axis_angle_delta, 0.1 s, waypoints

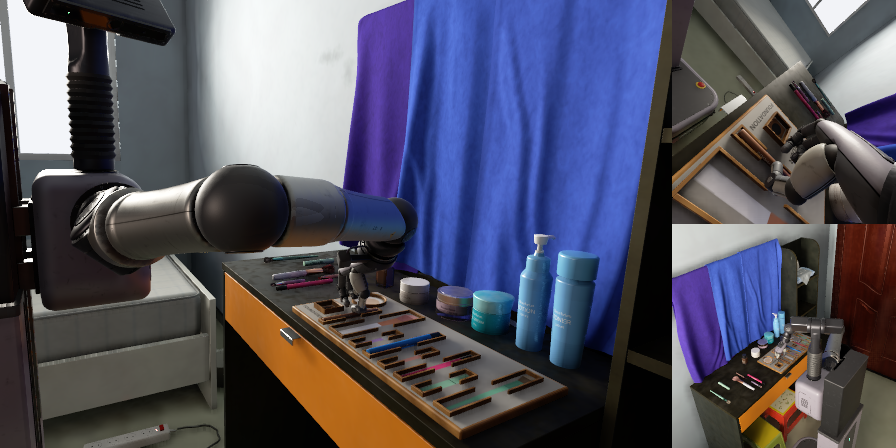R 424 -222 774, 0 0 -100, 8 100 0, 8, tips 15 25 91, 14 55 92, 5 37 60, -8 34 54. Base. Camera 6 -849 1061, 51 84 -18, 86 -51 3

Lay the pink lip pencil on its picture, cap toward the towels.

position: 0.9 5.3 2.0; rotation: -0.72 0.18 -0.67 0.4; gripper: 0.7; thumb: 0.0 0.0 0.0; index: 0.0 0.0 0.0; middle: 0.0 0.0 0.2; ring: 0.0 0.0 0.1
base: 0.0 0.0 0.0
